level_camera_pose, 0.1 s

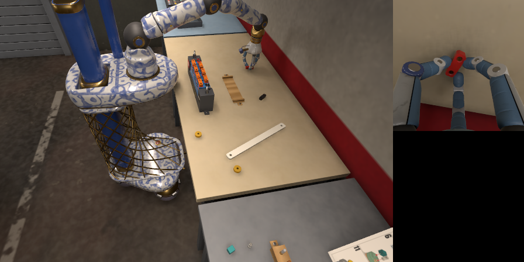R 336 731 1165, 0 100 0, 1 0 100, 21, tips 0 -21 147, 13 8 147, -16 9 147. Base. Camera 1607, 2 75 66, 100 -3 0
R584683541500600500501500600021t500500500i500500500m500500500 B500500500

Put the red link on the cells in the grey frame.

R579676540500600499510501599000t500510496i490494494m512493494
